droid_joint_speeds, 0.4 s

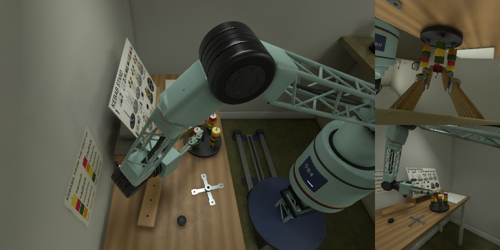R joints 4 62 90 -38 98 -17, 611 -241 151, -80 -55 -23, 57 -82 0, 30. Torso joints 158. Base. Camera 821 286 874, -20 -61 -77, -96 26 5

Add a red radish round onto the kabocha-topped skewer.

[0.00, 0.02, -0.01, 0.01, -0.02, 0.01, 0.73, 0.000, 0.000, 0.000, 0.000]
